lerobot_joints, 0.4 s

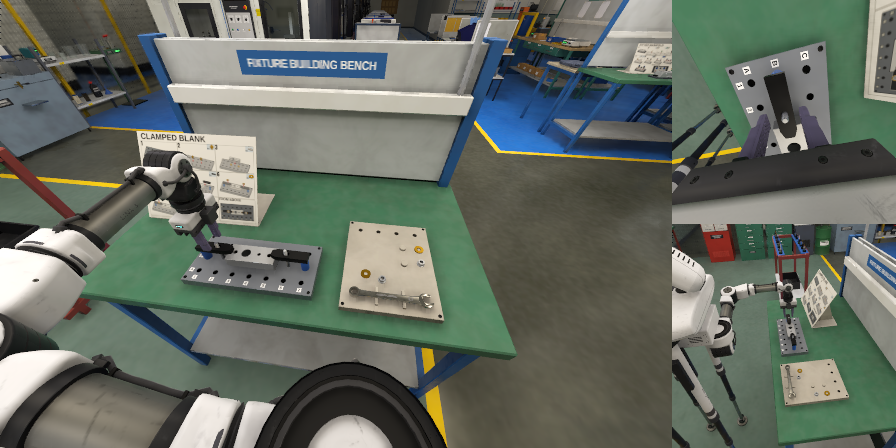R joints -93 102 91 90 -102 -89 -87, 612 409 87, 0 0 -100, 100 0 0, 42. Torso joints 633. Base. Head 8 44. Camera 251 11 548, 71 10 -70, 14 -99 0
{"j1.pos": -93.5, "j2.pos": 101.9, "j3.pos": 90.5, "j4.pos": 90.3, "j5.pos": -101.9, "j6.pos": -89.2, "j7.pos": -86.6, "grip.pos": 38, "t1.pos": 632.8, "forward.pos": 0.0, "left.pos": 0.0, "turn_left.pos": 0.0, "pan.pos": 8.0, "tilt.pos": 44.1}

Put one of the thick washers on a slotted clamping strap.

{"j1.pos": -93.9, "j2.pos": 104.7, "j3.pos": 87.2, "j4.pos": 103.2, "j5.pos": -104.7, "j6.pos": -89.4, "j7.pos": -97.1, "grip.pos": 42, "t1.pos": 633.4, "forward.pos": 0.0, "left.pos": 0.0, "turn_left.pos": 0.0, "pan.pos": 8.0, "tilt.pos": 44.1}
